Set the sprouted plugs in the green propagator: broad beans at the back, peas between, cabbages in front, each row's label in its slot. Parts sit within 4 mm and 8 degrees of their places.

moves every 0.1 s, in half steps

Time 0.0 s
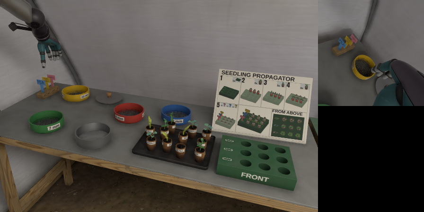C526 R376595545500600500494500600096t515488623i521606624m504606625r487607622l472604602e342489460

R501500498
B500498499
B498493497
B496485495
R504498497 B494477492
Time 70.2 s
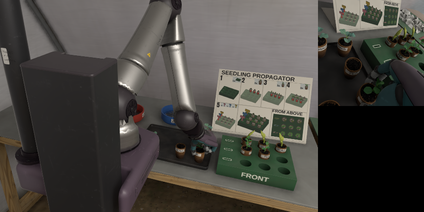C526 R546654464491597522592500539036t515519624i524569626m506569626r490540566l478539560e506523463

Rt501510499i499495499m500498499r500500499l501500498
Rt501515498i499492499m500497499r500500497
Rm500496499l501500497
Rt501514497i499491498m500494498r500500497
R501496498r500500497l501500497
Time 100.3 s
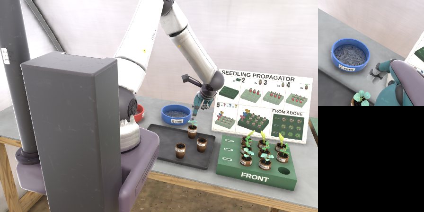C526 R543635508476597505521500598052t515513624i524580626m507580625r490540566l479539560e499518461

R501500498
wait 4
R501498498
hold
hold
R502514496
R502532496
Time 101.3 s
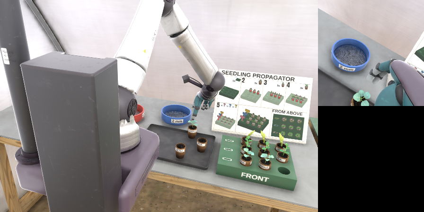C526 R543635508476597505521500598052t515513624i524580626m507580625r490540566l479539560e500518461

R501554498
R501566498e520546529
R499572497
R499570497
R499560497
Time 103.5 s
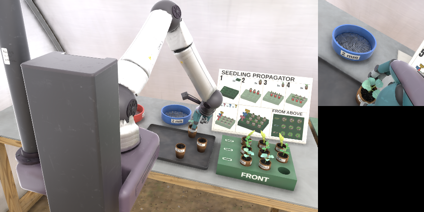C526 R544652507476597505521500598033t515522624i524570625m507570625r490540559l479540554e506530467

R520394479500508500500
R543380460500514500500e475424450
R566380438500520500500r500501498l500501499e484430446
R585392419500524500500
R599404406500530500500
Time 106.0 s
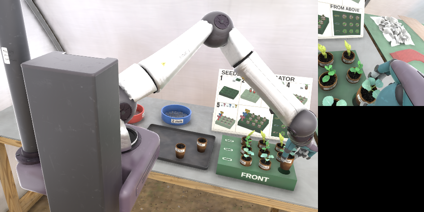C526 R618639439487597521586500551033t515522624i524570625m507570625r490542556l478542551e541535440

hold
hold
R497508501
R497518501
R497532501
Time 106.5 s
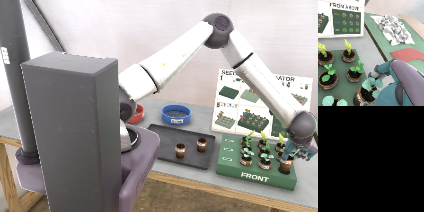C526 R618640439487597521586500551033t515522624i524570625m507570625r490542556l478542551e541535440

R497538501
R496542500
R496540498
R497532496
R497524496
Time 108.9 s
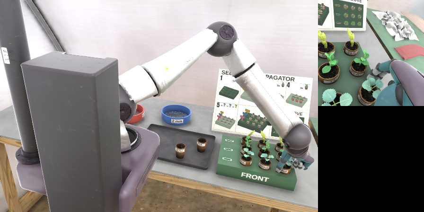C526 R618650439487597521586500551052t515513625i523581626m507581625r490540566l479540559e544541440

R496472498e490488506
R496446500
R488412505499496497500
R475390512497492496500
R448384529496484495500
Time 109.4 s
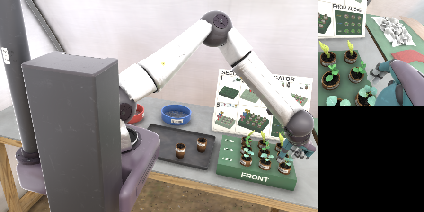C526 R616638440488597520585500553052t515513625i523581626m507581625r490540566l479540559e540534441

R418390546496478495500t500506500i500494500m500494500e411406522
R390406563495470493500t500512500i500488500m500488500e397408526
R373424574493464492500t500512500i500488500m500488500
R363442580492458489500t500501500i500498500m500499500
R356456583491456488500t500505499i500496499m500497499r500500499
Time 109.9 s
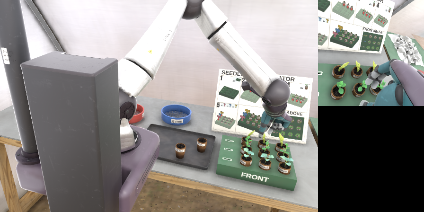C526 R595622453490599514572498569033t515523625i524570626m507571625r490540566l479540559e521517445

R353466586491454488500t500504500i500496500m500496500r500500501e388434505
R352474588491452488500t500505499i500496499m500497499r501500500e390440501
R352478588490452490500t500509498i500494499m499495499r500501498l500500498e394448494
R351484585490454490500t500502500i500498500m500499500r500501500l500500501e399452485
R351488585491458491500t500505499i500497500m500497500r500500499l500500499e401456480
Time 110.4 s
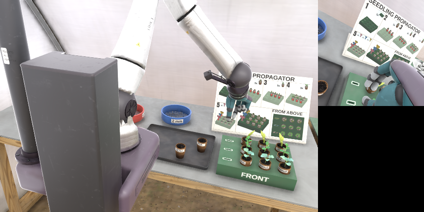C526 R568617470496600504548498588018t515531624i524564625m506565625r490541565l479539559e500505445

R355490582493462492500t500496501i500502501m500502501r500499501l500499501
R365492576495468493500t500497501m500500501
R378494568494474494500i500502500r500500501
R401498555496482495500
R424498543
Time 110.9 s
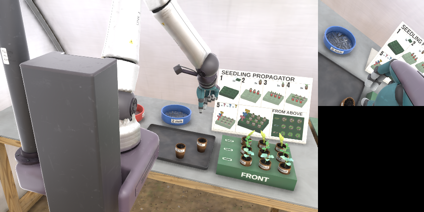C526 R544616484500600500531500595022t515528625i524565625m506565626r490540566l478539559e485498440

R452500526
R475498512500498500500
hold
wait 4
R501500498
hold
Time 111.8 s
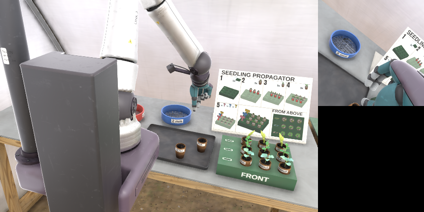C526 R540616486500600500529500596022t515528625i524565625m506565626r490540566l478539559e482497439

R504500497
hold
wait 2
R499498497
hold
B501503500
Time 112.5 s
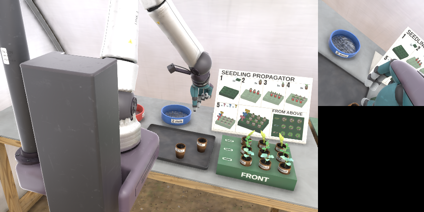C526 R540616486500600500529500596022t515528625i524565625m506565626r490540566l478539559e482497439

B504510500
B509520500
B515530500
B519540500
R496500503 B523548499
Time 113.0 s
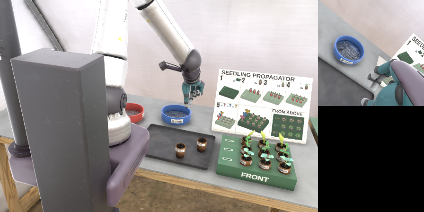C526 R531616494500600500529500596022t515528625i524565625m506565626r490540566l478539559e473497447

B526555499
B528559500
B529562500
B529562500
B529561499
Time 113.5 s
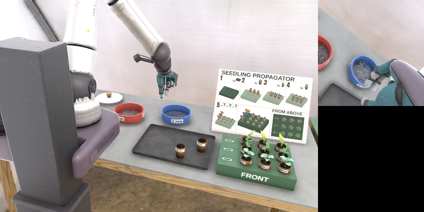C526 R506616517500600500529500596022t515528625i524565625m506565626r490540566l478539559e448497470

B527558500
B525553500
B521546500
B518538499
B513529500
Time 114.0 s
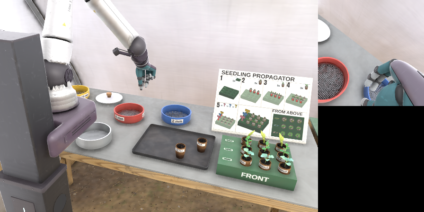C526 R484616536500600500529500596022t515528625i524565625m506565626r490540566l478539559e426497489

B509518500
B504508500
hold
hold
hold
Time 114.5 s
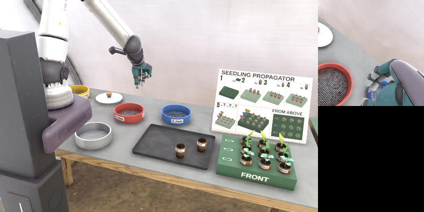C526 R481616539500600500530500596022t515528625i524565625m506565626r490540566l478539559e422497492

hold
hold
hold
hold
R477498508
R452498521
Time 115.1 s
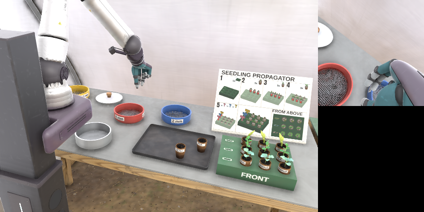C526 R480616540500600500530500596022t515528625i524565625m506565626r490540566l478539559e422497492

R416496541
R390496556
R369496565
R356496572
R350496573
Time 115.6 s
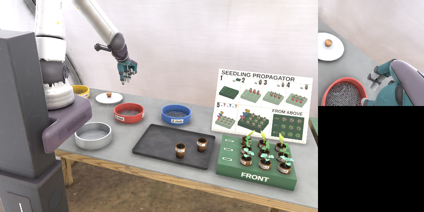C526 R463616549500600500530500596022t515528625i524565625m506565626r490540566l478539559e414495488

R350496573
R356496572
R365498567e449508506
R371498564e419518515
R374498563e386530520
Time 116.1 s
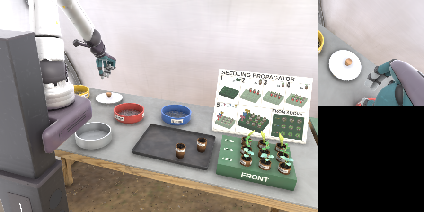C526 R433616564500600499529501596022t515528625i524565625m506565626r490540566l478539559e405495487

R373498565
R365498567
R359500571
R350500573
R348502574e337604493
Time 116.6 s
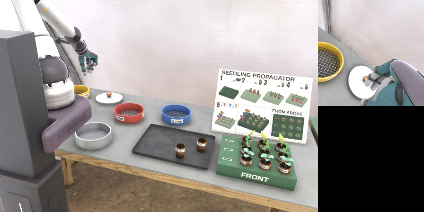C526 R408616578500600499529501596022t515528625i524565625m506565626r490540566l478539559e374507490

R347504576e354612491
R347506576e374616493
R349508577502498501500e393618496
R350510575
R350514575
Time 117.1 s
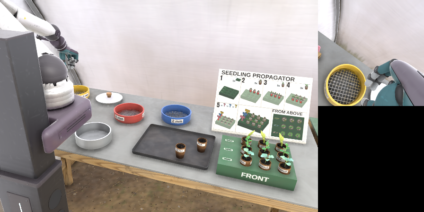C526 R379617594500600500529500596022t515528625i524565625m506565626r490540566l478539559e350528490

R350520575
R350524573
R356530572e469616536
R370538563
R389544553
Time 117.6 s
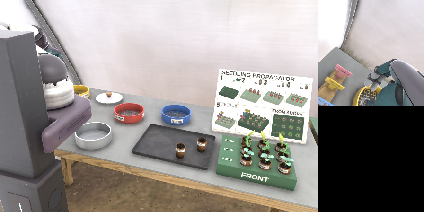C526 R351622609500600500529500596022t515528625i524565625m506565626r490540566l478539559e342550495

R417550539
R445546525
R471534511
hold
R496506500
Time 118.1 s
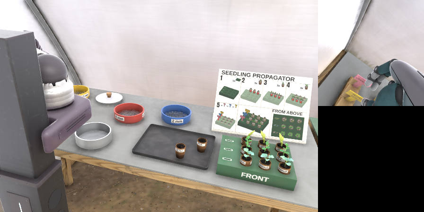C526 R339630614500600500529500596022t515528625i524565625m506565626r490540566l478539559e342560500

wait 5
R504496497
hold
hold
hold
R502498496
R502510496
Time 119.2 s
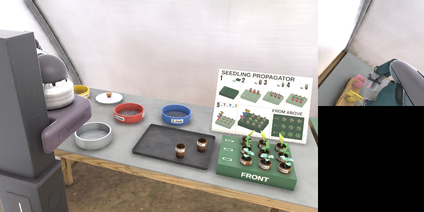C526 R339630614500600500529500596022t515528625i524565625m506565626r490540566l478539559e342560500

R502524496
R502544496
R502554496
R500554496
R502546496t500506500i500496500m500494500
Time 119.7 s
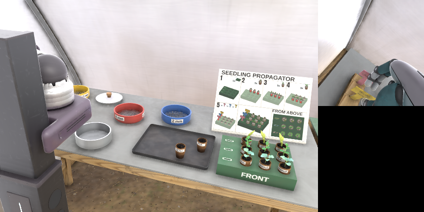C526 R339639614500600500529500596022t515528625i524565625m506565626r490540566l478539559e342564501

R502532496
R502520496t500506500i500496500m500494500
Rt500505500i500495500m500494500
Rt500505500m500494500
R501500498t500505500i500495500m500494500
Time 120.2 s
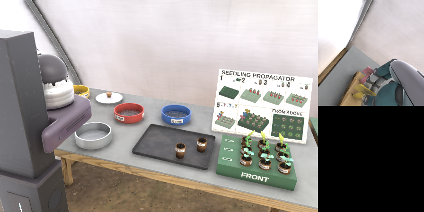C526 R339643614500600500529500596004t515537625i524558625m506555626r490540566l478539559e342567501

Rt500505500i500495500m500495500
Rt500505499i500495500m500499499
Rt500501499i500495500
Rt500508498i499498499m499495498
Rt501513496i499496498m499491497r500500497l501501498
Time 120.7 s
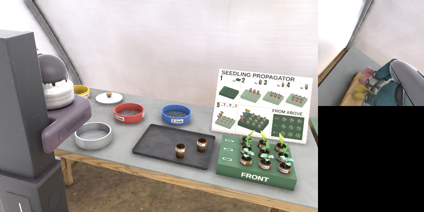C526 R339643614500600500529500596000t515539625i524553626m506553626r490540566l478539559e342567501

Rt502519494i498495497m499490496
Ri499494497r500500497l501501497
Ri498493497m499490495r500500497
Rr500500497l500500498
R502494496r500500497l500500498
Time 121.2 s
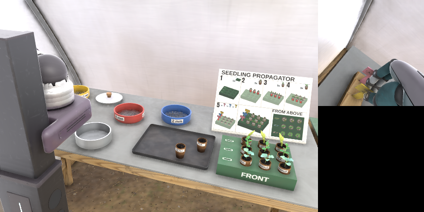C526 R339643614500600500529500596000t515541625i523554625m506553626r490540561l479540555e342567501

R502476496e497498496
R503454495r500501497l500501498
R514432492
R530422482
R561420467t501516494r499501498l500501498
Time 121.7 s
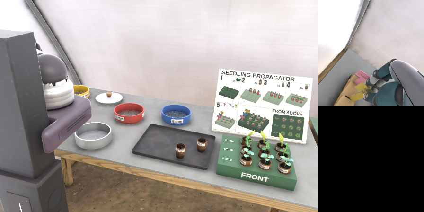C526 R341635613500600500529500596000t515541625i523554625m506552626r490541558l479541553e342562499

R591426450
R620436436e506398455
R634446425r500502499
R644456419501500498500
R648464417
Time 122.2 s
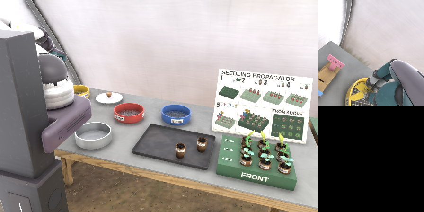C526 R364622601500600501529499596000t515541625i523554625m506552626r490543556l478542551e344542492

R651470416
R651474416e575384488
R651478416e590384494
R651480416e608384498
R651484416501500498500e633384502
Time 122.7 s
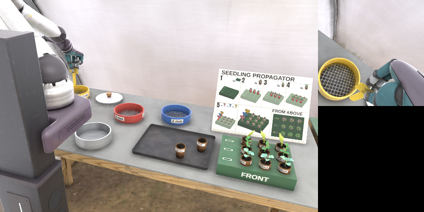C526 R393617586500600501529499596000t515541625i523554625m506552626r490543556l478542551e359519490

R650486418e655388500
R638488423e663402498
R623488430e661418493
R609490439e660432487
R596492445e658446482
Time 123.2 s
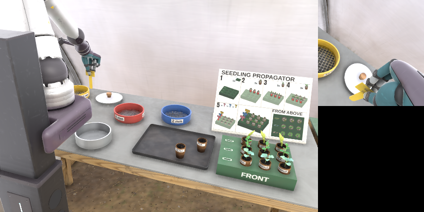C526 R417616572500600502529498596000t515541625i523554625m506552626r490543556l478542551e389499489

R589492450t500516493e651460478
R581492456e639470471
R579492456e623480467
R582492454502500501500e612486461
R586492451
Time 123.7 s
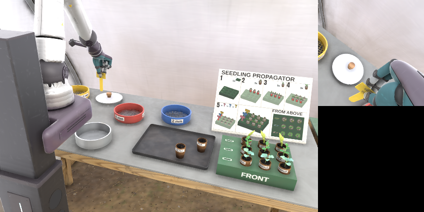C526 R433615564501600502528498596000t515541624i523554625m506552626r490543556l478542551e416493484

R591494450503500499500
R595494447
R598496446
R600496446
R607496442502500501500
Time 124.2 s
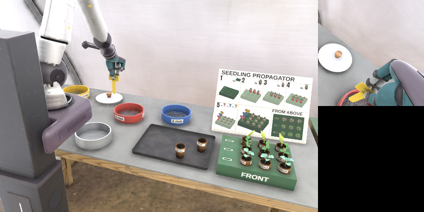C526 R451614554501600503528497596000t515541624i523554625m506552626r490543556l478542551e433493475

R611498440
R618496435
R630498430503502499500
R640498424
R649500420503502499500
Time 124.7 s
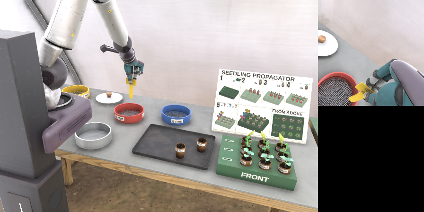C526 R474614542501600504528496596000t515541624i523554625m506552626r490543556l478542551e450496460

R653500417503500499500
R653502417
R651504416503500499500t499516494
R651504416
R651506416
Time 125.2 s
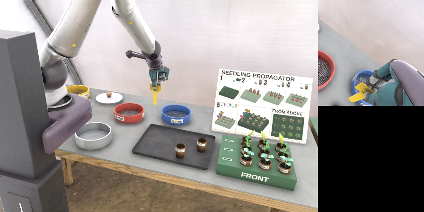C526 R503615527501600505528495596000t514541624i523554625m506552626r490543556l478542551e464504442

R651508416
R651510416501500498500e550552450
R650510418
R650512418
R650514418501500498500
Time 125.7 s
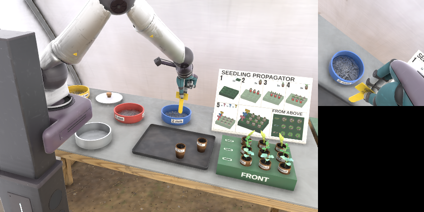C526 R532617511502600506528494596000t514541624i523554625m506552626r490543556l478542551e474514432

R650516418
R648518417
R647520419501502498500
R644526419
R641530422
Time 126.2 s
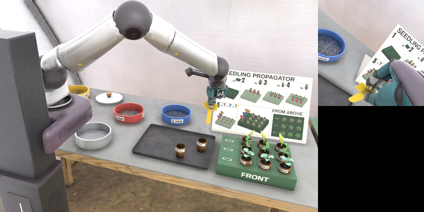C526 R561621495502600506529493596000t514541624i523554625m506552626r490543556l478542551e484528428

R628536429501500498500
R611540440
R581544456
R553544470
R527532483
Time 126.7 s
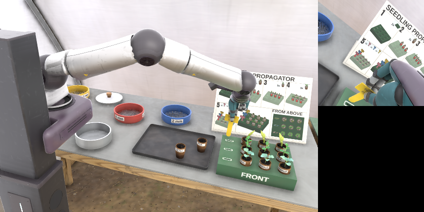C526 R579629486502600507528493596000t514541624i523554625m506552626r490543556l478542551e494546431

hold
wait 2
R497500501500500500500
hold
R497500501500498500500
R498502499500486500500
